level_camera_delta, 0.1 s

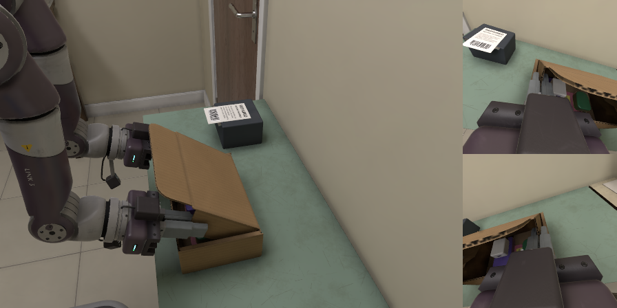R -61 484 382, 91 36 19, 17 8 -98, 7. L -109 483 583, 90 37 24, 28 -6 -96, 7. Base. Camera 596, -1 64 76, 100 1 0

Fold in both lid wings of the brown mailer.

R496507501501498493493 L497509498503502494493
